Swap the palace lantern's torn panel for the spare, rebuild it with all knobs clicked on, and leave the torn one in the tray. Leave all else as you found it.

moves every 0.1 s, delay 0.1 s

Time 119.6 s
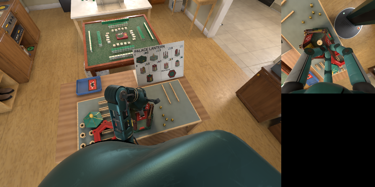C557 R502654322517598496430510430001t500493651i511506654m494503651e489646267 E463557

R500505500
hold
hold
hold
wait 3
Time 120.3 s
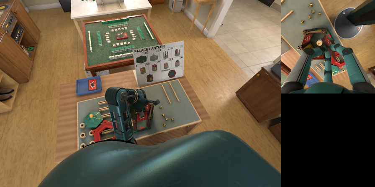C557 R502656322517598496430510430001t500493651i511506654m494503651e489646265 E463557

R500512500
R500524500
R500531500
R499533500
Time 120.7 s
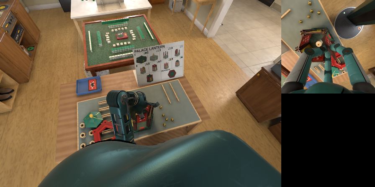C557 R502663322517598496430510430001t500493651i511506654m494503651e490647261 E463557

R499535500
R500534500
R500528500
R500522500m517490488
